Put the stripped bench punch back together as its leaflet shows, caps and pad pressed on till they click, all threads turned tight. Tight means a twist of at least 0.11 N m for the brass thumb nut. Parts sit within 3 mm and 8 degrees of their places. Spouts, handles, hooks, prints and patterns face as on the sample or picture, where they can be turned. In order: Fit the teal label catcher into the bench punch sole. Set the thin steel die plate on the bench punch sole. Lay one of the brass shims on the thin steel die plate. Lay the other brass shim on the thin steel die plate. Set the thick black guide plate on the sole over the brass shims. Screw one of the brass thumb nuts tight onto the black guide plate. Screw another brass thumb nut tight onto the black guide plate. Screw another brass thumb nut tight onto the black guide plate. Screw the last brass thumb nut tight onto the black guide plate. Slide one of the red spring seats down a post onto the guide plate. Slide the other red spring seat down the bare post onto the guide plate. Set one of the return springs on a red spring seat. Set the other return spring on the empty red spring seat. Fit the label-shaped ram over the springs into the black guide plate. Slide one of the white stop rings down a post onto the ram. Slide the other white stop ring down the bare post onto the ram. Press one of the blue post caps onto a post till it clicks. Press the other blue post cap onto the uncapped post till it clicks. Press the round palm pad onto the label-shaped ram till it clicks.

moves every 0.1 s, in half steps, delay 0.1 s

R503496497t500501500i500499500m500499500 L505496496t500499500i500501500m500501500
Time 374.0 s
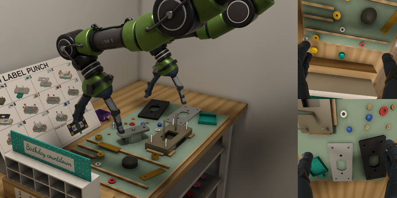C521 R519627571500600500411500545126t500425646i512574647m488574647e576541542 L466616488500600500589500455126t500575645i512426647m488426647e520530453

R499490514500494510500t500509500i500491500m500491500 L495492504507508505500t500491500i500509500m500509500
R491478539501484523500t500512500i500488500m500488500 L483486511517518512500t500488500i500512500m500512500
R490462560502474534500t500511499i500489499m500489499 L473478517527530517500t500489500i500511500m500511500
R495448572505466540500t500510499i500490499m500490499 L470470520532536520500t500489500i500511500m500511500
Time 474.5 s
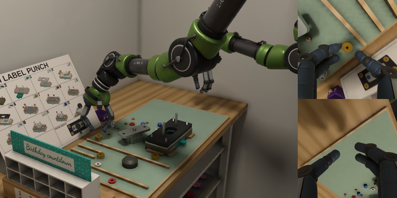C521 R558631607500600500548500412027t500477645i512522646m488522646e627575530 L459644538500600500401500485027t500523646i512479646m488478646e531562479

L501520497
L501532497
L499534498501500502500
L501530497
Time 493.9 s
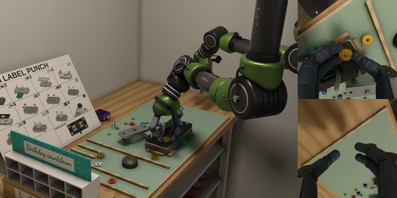C521 R558631607500600500548500412027t500477645i512522646m488522646e627575530 L517642515501600500406501467013t500515643i512484645m488486645e564575441

L499498498501572502500
L499498498501572502500
L499498498501568502500
L499498498501548502500t500473485i500525488
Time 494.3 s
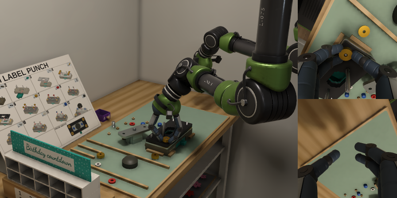C521 R558631607500600500548500412027t500477645i512522646m488522646e627575530 L517642515501600500400501508013t500515643i512484645m488486645e566575435

hold
hold
hold
hold
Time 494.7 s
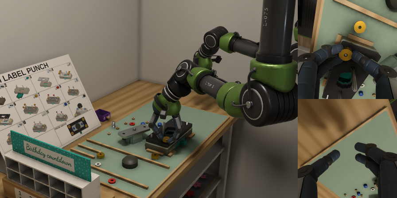C521 R558631607500600500548500412027t500477645i512522646m488522646e627575530 L517642515500600500404500529013t500515643i512484645m488485645e568575432

L499498498t500486494i500513495m500512495
L498496501t500501500i500501500m500501500
Lt500501500i500499500m500499500
L500496500500498500500t500502500i500498500m500498500
Lt500503500i500498500m500498500
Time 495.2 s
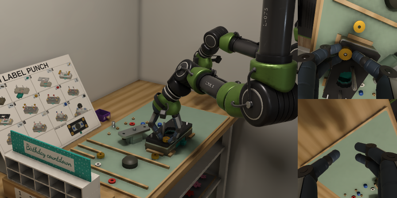C521 R558631607500600500548500412027t500477645i512522646m488522646e627575530 L517641516500600500404500529018t500517644i512481646m488483646e568575432

L500496500500496500500t500503500m500498499
Li500499499
L502496499
hold
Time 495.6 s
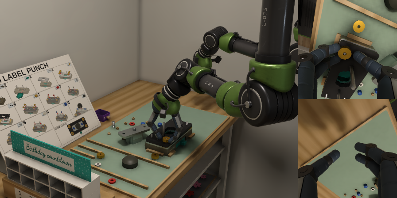C521 R558631607500600500548500412027t500477645i512522646m488522646e627575530 L517641516500600500404500527023t500520644i512478646m488480645e568575432

hold
hold
L501502497
L501504497500496500500t500503502i500498501m500498502
L501504497500470500500t500500501i500501501m500500501
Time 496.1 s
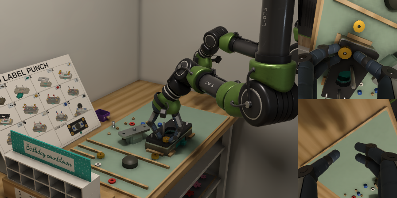C521 R558631607500600500548500412027t500477645i512522646m488522646e627575530 L517641516500600500404500527023t500520644i512478646m488480645e568575432

L501502497500438500500t500503501i500500501m500498501
L502500499500406500500
L502500499500388500500
L501500497498386501500
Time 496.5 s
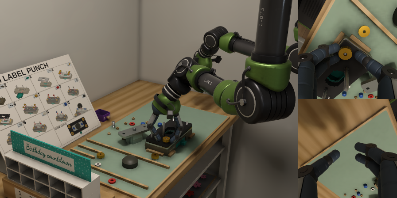C521 R558631607500600500548500412027t500477645i512522646m488522646e627575530 L517641516501600500400501490027t500522645i512478647m488479646e566575436

L501500497498398501500t500501501
L501500497498432501500
hold
Li500502500
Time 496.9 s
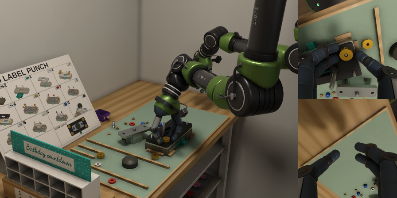C521 R558631607500600500548500412027t500477645i512522646m488522646e627575530 L517641515500600500419500441029t500524646i512477647m488478647e562575445

hold
hold
L498502504501498502500t500491500i500509500m500508500
Lt500495498i500504499m500503499
Lt500485494i500513496m500511496
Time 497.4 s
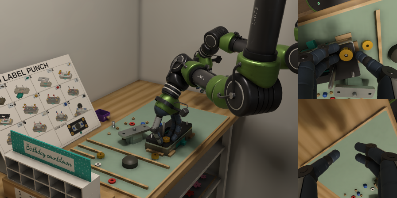C521 R558631607500600500548500412027t500477645i512522646m488522646e627575530 L517641515501600499421500439026t500522646i512477647m488479647e562575446

Lt500475487i500523491m500519492
Lt500469482i500530487m500525489
Lt500470484i500530487m500523490
Lt500471484
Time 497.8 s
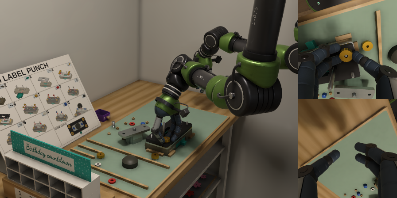C521 R558631607500600500548500412027t500477645i512522646m488522646e627575530 L518642514500600499421500438017t500516643i512479647m488484645e562575446

hold
hold
L496498505501524502500
L496498505501548502500
L496498505501566502500
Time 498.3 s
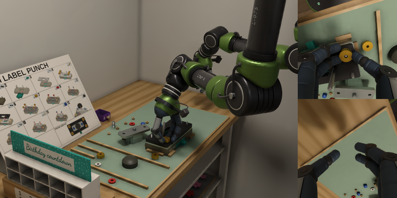C521 R558631607500600500548500412027t500477645i512522646m488522646e627575530 L517642514501600499420500440016t500515643i512480647m488484645e562575446

L496498505501570502500
L496498505501572502500
L498498504502570503500t500473485i500524488m500524489
L498498504502552503500
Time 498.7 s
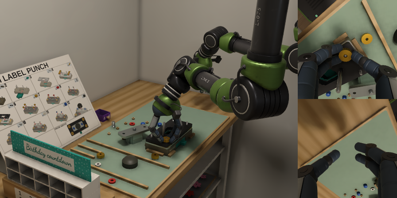C521 R558631607500600500548500412027t500477645i512522646m488522646e627575530 L517642515501600499403501474014t500514643i512483646m488484645e564575440

hold
hold
hold
hold
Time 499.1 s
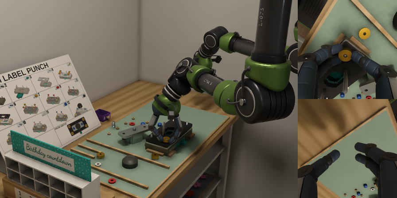C521 R558631607500600500548500412027t500477645i512522646m488522646e627575530 L517642515500600500400500495013t500514643i512483646m488484645e566575436

Lt500486494i500513495m500513496
L499496505t500499500i500501500m500501500
Lt500501500i500498500m500499500
L499496505500502500500t500503500i500497500m500498500
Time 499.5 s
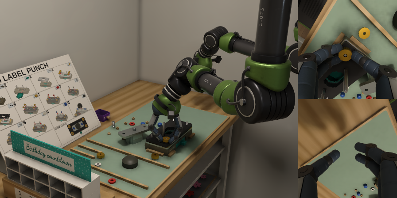C521 R558631607500600500548500412027t500477645i512522646m488522646e627575530 L517642515500600500400500495016t500516644i512482647m488483645e566575436

L500496504500500500500t500503500i500497500m500497500
L501494502
Li500500499m500499500
hold
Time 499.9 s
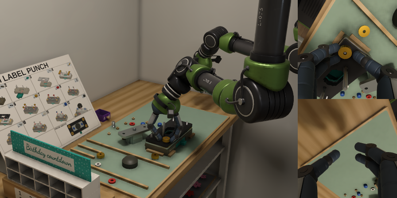C521 R558631607500600500548500412027t500477645i512522646m488522646e627575530 L516641516500600500400500495023t500519644i512478647m488480646e565575437

hold
hold
L500502500
L500504500500498500500t500499499i500502500m500502499
L502504499500490500500
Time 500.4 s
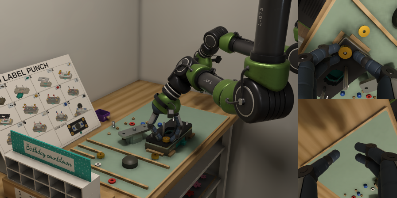C521 R558631607500600500548500412027t500477645i512522646m488522646e627575530 L517641516500600500400500495023t500519644i512478646m488480645e565575437

L501502497500480500500t500499500m500502500
L501502497501482502500i500502500
Li500502500
L502500499500496500500
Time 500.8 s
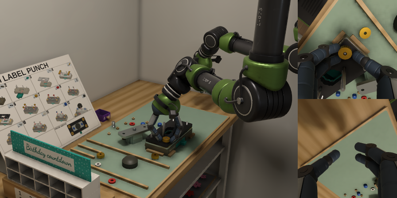C521 R558631607500600500548500412027t500477645i512522646m488522646e627575530 L516642516500600500401500487020t500518643i512478646m488482645e565575438

Li500503500
hold
hold
L503498493t500500502i500501500m500502502
L505498490i500500499
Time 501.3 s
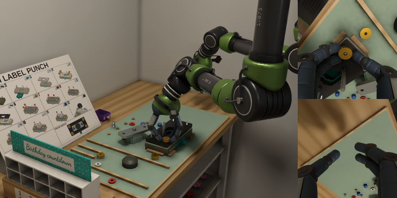C521 R558631607500600500548500412027t500477645i512522646m488522646e627575530 L517642516500600500401500486020t500518643i512479647m488482645e565575439

Lt500498502i500500499m500503501
L504500491t500496500m500498500
Lt500495498i500503499m500505498
Lt500483492i500514496m500516494
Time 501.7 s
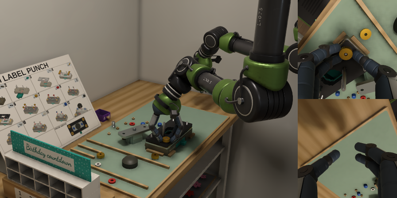C521 R558631607500600500548500412027t500477645i512522646m488522646e627575530 L517641515500600500401500486019t500517646i512479646m488483647e565575437

Lt500473485i500522492m500525489
Lt500470482i500523490m500528487
hold
Lm500528487
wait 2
L502500496500524500500
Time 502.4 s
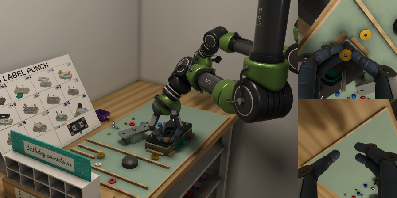C521 R558631607500600500548500412027t500477645i512522646m488522646e627575530 L517641515500600500401500486013t500514644i512484645m488484646e565575437

L502500496500548500500
L502500496500566500500
L502500496499572503500
L501500497499574503500
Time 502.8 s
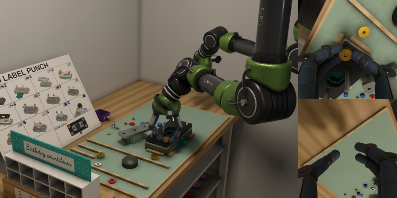C521 R558631607500600500548500412027t500477645i512522646m488522646e627575530 L517641515501600500400501506013t500515644i512484645m488485646e567575434

L501500497501572502500
L501500495500552500500
L500498493
hold
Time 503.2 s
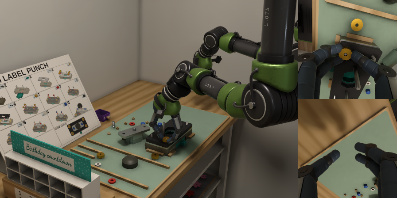C521 R558631607500600500548500412027t500477645i512522646m488522646e627575530 L517642516500600500410500544012t500514644i512483645m488486646e569574430

Li500523490m500524488
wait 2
L500498493t500485493i500512496m500513495
L501498495t500499500i500501500m500501500
Lt500501500i500499500m500499500
L500498496t500502500i500498500m500497500
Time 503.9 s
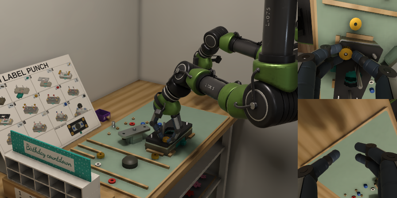C521 R558631607500600500548500412027t500477645i512522646m488522646e627575530 L517641516500600500412500547015t500516645i512482646m488486647e569574430

L500496496500498500500t500503500i500497500m500497500
Lt500505500i500495500m500493500
L501496497t500506500m500492499
Lt500504501i500498501
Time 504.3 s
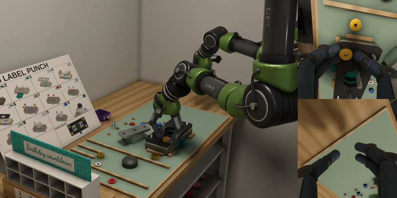C521 R558631607500600500548500412027t500477645i512522646m488522646e627575530 L517641515500600500412500547025t500521645i512478646m488480647e569574430

Lm500497500
Lt500501501m500500501
Lt500501500
hold
L502490499
L501476497
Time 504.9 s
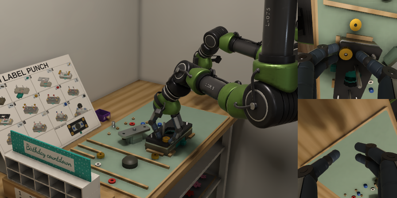C521 R558631607500600500548500412027t500477645i512522646m488522646e627575530 L517641515500600500412500547031t500524645i512477647m488476647e569574430

L485468495t500498499i500502499m500502499
L457472491500498500500t500494499i500505499m500505499
L421484485498496501500t500498500i500502500m500502500
L390498480498494501500t500494499i500505499m500505499
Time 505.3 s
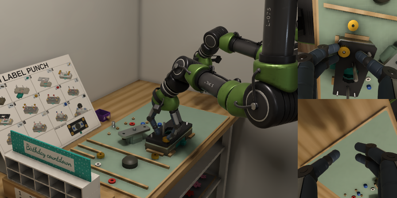C521 R558631607500600500548500412027t500477645i512522646m488522646e627575530 L515637515501600500411500546027t500522645i512478646m488478646e570574430

L370510478501492502500t500502501i500498501m500499501
L361516475501492502500
L358516474501492502500
L358514474499492503500i500499500m500499500
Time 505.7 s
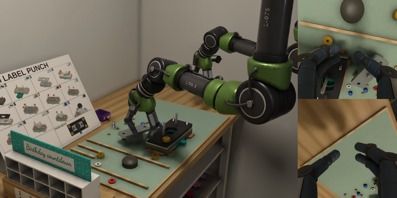C521 R558631607500600500548500412027t500477645i512522646m488522646e627575530 L494638512501600500410501543025t500521645i512479647m488479647e566575439

L368514475499492503500
L383512477499492503500
L414516482
L450522491
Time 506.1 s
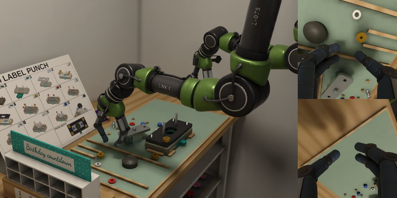C521 R558631607500600500548500412027t500477645i512522646m488522646e627575530 L471641508500600500408500539027t500523646i512478647m488479647e555575448

L478522495500498500500
hold
hold
hold
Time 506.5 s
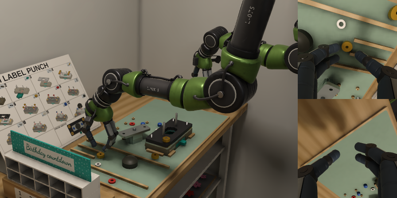C521 R558631607500600500548500412027t500477645i512522646m488522646e627575530 L464644506501600500407501537027t500523646i512478647m488479647e551574451

L502500499
hold
L502502499
L502510499
L501520497
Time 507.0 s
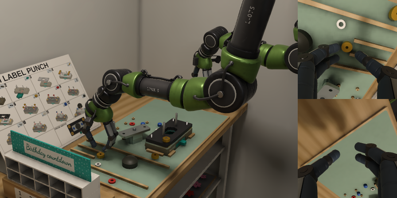C521 R558631607500600500548500412027t500477645i512522646m488522646e627575530 L464644506500600500407500537027t500523646i512478647m488479647e551574451

L501530497
L501536497
L501532497
L502524499
